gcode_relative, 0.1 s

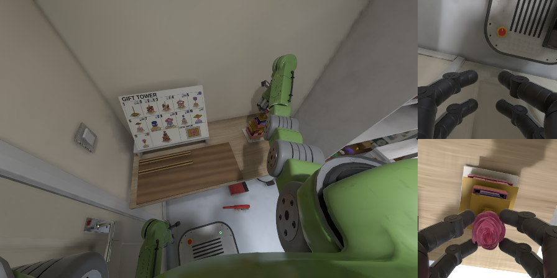R 620 -481 1078, 0 0 -100, 20 -98 0, 24, tips 18 -20 146, 18 21 146, -18 21 145, -18 -19 145. L 196 190 691, 0 0 -100, -98 -20 0, 21, tips 18 18 146, 18 -18 147, -18 -18 147, -18 18 147. Base. Head -14 53. Camera 104 -19 1621, 58 -14 -80, -24 -97 0

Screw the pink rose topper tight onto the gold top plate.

T1 G91 G1 X0.0 Y0.0 Z0.0 A0.1 B0.0 C-0.6 S9.8
T2 G91 G1 X0.0 Y0.0 Z0.0 A0.0 B0.0 C0.0 S20.7
